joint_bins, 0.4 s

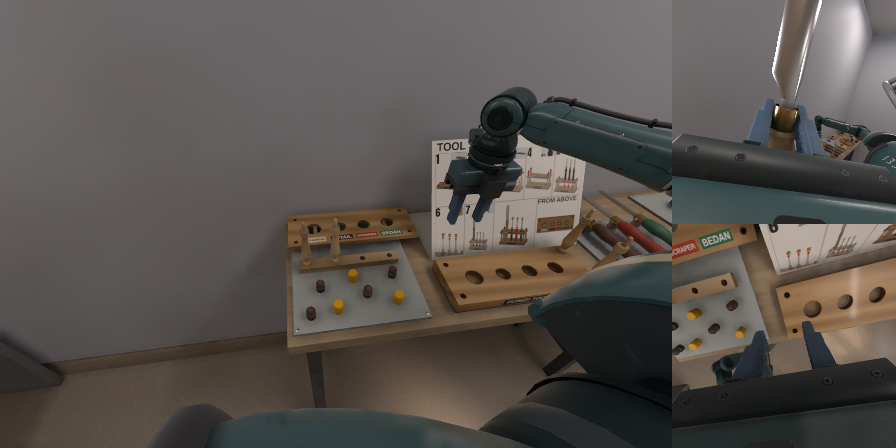R joints 62 85 -60 106 88 -92 37, 385 -453 159, 1 -1 -100, -29 -96 0, 44. L joints 25 39 46 118 124 -76 -18, 336 342 506, 46 -83 32, -87 -48 1, 26. Torso joints 389. Base. Head -25 42. Camera 106 -35 523, 67 -31 -67, -42 -91 0

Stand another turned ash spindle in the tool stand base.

150 74 114 121 114 113 169 101 128 128 128 128 128 128 128 0 128 128 128 128 128 128
